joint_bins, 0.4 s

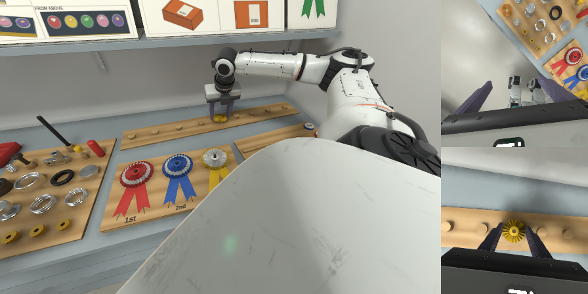R joints 104 81 -105 102 75 -79 61, 476 -509 34, 27 -21 -94, -61 -79 0, 63. L joints 132 44 -99 103 -55 103 -102, 382 198 248, 0 0 -100, 30 -95 0, 128. Torso joints 285. Base. Head -52 46. Camera 120 -63 415, 43 -55 -72, -78 -62 0

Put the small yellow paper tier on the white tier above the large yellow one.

135 128 136 133 131 113 131 116 128 128 128 128 128 128 128 255 128 128 128 128 128 128
